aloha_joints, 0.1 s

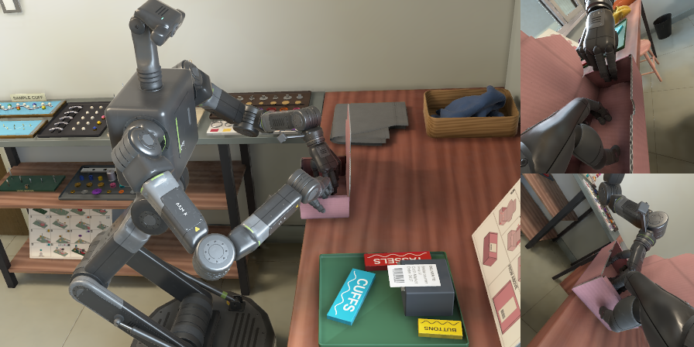R joints 48 33 -54 101 77 -57 -56, 462 -19 40, 32 21 -92, -15 97 17, 4, tips 16 40 123, 23 59 124, 7 59 124, -10 42 58, -22 41 53. L joints 33 33 -34 108 54 -74 -12, 455 120 17, 1 -1 -100, -59 81 -1, 46, tips 16 -17 123, 24 -78 125, 6 -80 125, -10 -40 66, -21 -39 60. Torso joints 270. Base. Camera 616 -1488 1083, -18 83 -52, 98 16 -10
[0.577, 0.584, -0.594, 1.889, 0.947, -1.299, -0.216, 0.48, 0.016, -0.017, 0.123, 0.024, -0.078, 0.125, 0.006, -0.080, 0.125, -0.010, -0.040, 0.066, -0.021, -0.039, 0.060, 0.831, 0.569, -0.939, 1.767, 1.347, -0.992, -0.979, 0.04, 0.016, 0.040, 0.123, 0.023, 0.059, 0.124, 0.007, 0.059, 0.124, -0.010, 0.042, 0.058, -0.022, 0.041, 0.053, 0.270, 0.000, 0.000, 0.000]

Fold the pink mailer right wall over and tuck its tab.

[0.560, 0.585, -0.605, 1.872, 0.936, -1.290, -0.228, 0.73, 0.014, 0.001, 0.124, 0.024, -0.086, 0.126, 0.006, -0.082, 0.125, -0.010, -0.040, 0.066, -0.021, -0.039, 0.060, 0.870, 0.548, -0.958, 1.750, 1.332, -1.044, -0.923, 0.00, 0.018, 0.064, 0.112, 0.021, 0.046, 0.120, 0.005, 0.044, 0.117, -0.011, 0.043, 0.057, -0.022, 0.042, 0.052, 0.270, 0.000, 0.000, 0.000]
